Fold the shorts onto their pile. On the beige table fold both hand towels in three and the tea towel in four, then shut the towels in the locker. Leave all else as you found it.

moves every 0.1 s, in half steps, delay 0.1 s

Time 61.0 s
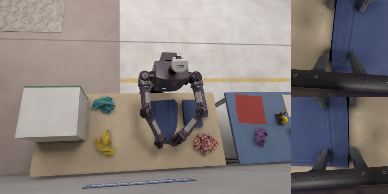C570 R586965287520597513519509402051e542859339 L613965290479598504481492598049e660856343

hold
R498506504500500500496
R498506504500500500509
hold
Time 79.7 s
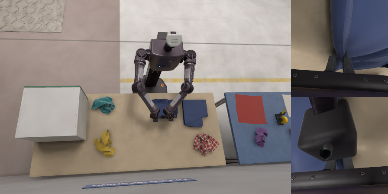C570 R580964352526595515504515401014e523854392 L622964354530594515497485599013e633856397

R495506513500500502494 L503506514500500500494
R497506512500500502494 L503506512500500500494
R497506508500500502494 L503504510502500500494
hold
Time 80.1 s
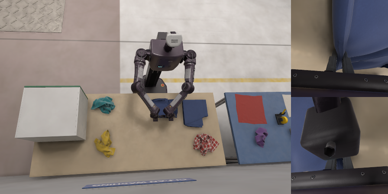C570 R580963353526595515504515401012e522853392 L622963356530594515497485599012e634856397

hold
hold
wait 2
R497478508498502500500 L503478510496500500500
R497450512494502501500 L501450512494500499500
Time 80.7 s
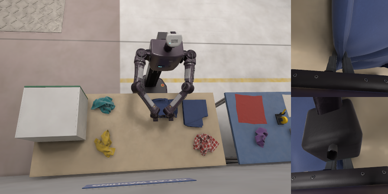C570 R580963353525596515504515401012e522853392 L622963356530594516497485599012e634856397

R499434514492500501500 L501432512492500499500
R500430516492498501500 L500430516492500499500
R500432516492500499500 L500432516492500501500
R500436516492500499500 L500436516492500501500
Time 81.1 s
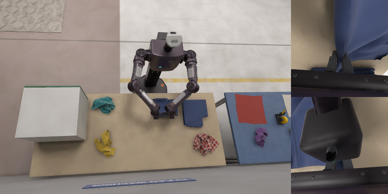C570 R580951355525596510504510401012e514845393 L621951358531595510497491600011e643844396

R500436516494500501500 L500436516494500499500e517448506
R500436520496500500500 L500434522496498498500e507438509
R498434526496500500500 L501434530496498500500e511442511
R497434530496500500500 L499434534498500500500e511442515
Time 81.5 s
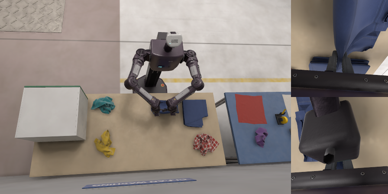C570 R580937359526596505503505400012e506837395 L621937361531595505497496600011e649832398

R499434532 L500436538498500500500e506440518
R497436532498500500500 L500436538498500498500e504438522
R497440532498500500500 L499440536498500498500e502442524
R499442532498500500500 L501442530498500500500e504452524
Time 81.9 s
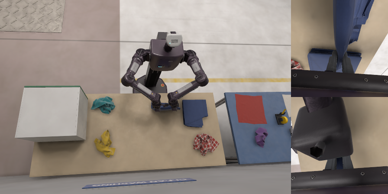C570 R579923365526597503503502400012e500829399 L621923369531595503496498600011e652818402

R503446530498502500500 L500446522498502500500e502456524
R504452526498506500500 L501450512498506500500e494456525
R506454522498514500500 L500454500498516500500e490462521
R506454518500522500500 L497454490500524500500
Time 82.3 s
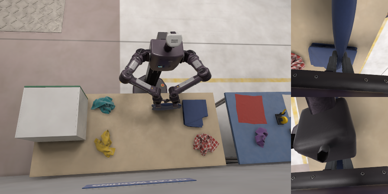C570 R579911371526597500501500400012e496823403 L620911373531595500499500600011e653807408

R506454518500526500500 L496454482500526500500
R506456518500528500500 L496456474500526500500
R505458516500528500500 L495458470500528498500
R507462515500528500500 L495462468500528498500
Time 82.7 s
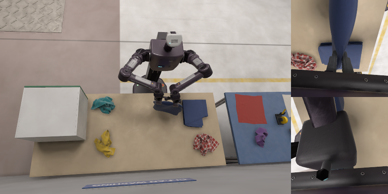C570 R580902375526597495482500402012e494820405 L619902369530595495518500598011e652800412

R510468517500528500500 L499470470500528500500
R510476519500526500500 L504476474498528500500
R514484519500526500500e514486499 L508484479498528500500
R518492518500528500500 L510490483498528500500
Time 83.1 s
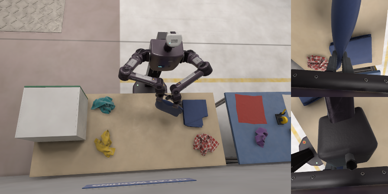C570 R581895378524596490462500407012e494818406 L619895362529595488538500592011e651797415

R522496518500528502500 L515496487500526500500
R526498516502526500500 L519498488500526500500
R532498515500526500500 L521498488500528500500
R536500515500528500500 L519498486498528500500
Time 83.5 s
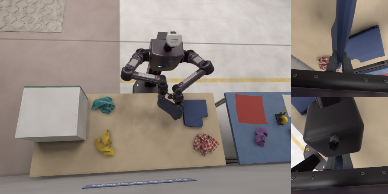C570 R586894381522597485444500417012e499815404 L622894358526595483556500583011e654796417

R542500514500528500500 L521498486498526500500e530512499
R547498514500528500500 L523498484500526500500e538522494
R553498511500526502500 L523498484500528500500e540524494
R557498509500526502500e576478495 L522498482498528500500e538522496
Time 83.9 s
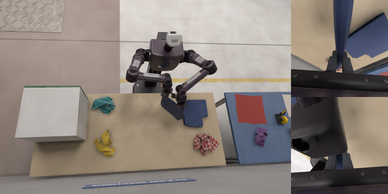C570 R595894384518596481427500431012e510814401 L626894355521595478572500569011e661798418

R559498510500528500500e579470505 L523500484498528500500e532516499
R563498510500528498500e579482503 L523498484500528500500e530518499
R565498510500528498500e582496500 L521496484500528500500e532522499
R561498508500524500500 L520498482500524500500e526518502
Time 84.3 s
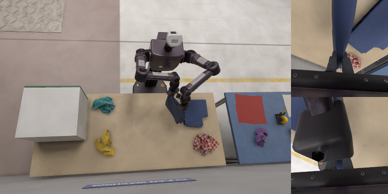C570 R609894385513597478415500448012e528810401 L632894351516595474585500552011e670801418

R539498506500514500500 L511498489498514500500
L502496498498506500500
hold
hold
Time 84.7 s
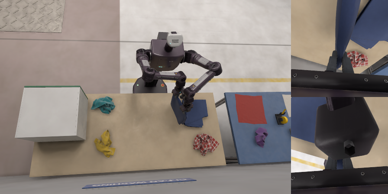C570 R618894386510597477409499458012e539810402 L635894348512595471591501541011e674803419

hold
hold
hold
R500496502 L500496504
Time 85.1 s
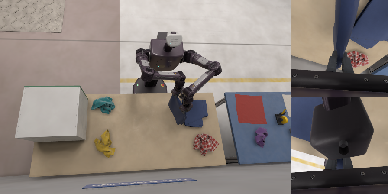C570 R617894386511597477409500458012e538810402 L634894348512595471591501541011e674803419

hold
L496496502
hold
hold
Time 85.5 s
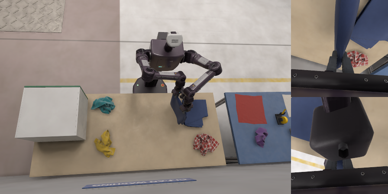C570 R618894386511597477409500458012e539810402 L635894348512595471591501541011e674803419

hold
R498498504
hold
hold
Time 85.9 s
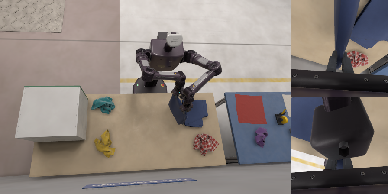C570 R618894386511597477409500458012e539810402 L635894348512595471591501541011e674803419

hold
hold
hold
hold
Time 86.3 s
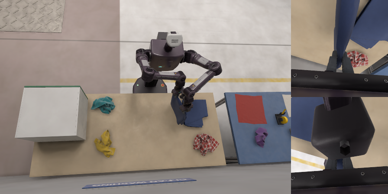C570 R618894386511597477409500458012e539810402 L635894348512595471591501541011e674803419

hold
hold
hold
hold
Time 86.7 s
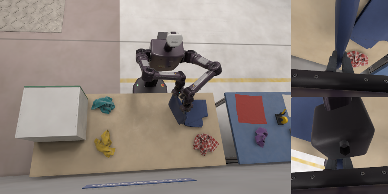C570 R618894386511597477409500458012e539810402 L635894348512595471591501541011e674803419

hold
hold
hold
hold
